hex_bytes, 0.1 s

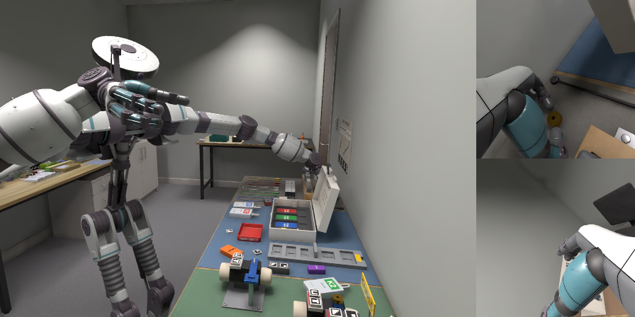R -136 32 604, 97 18 -15, -18 13 -98, 119, tips 21 -14 152, 30 130 154, 6 130 155. L 511 622 1610, 1 100 0, -73 0 68, 22, tips 24 -29 133, 25 -88 136, 9 -54 93. Base. Camera 626, 0 22 97, 100 0 0

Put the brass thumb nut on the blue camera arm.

800800800800800800000800800800800800800800800800800800800800800800D5A8007E4800806819802800800800800800800
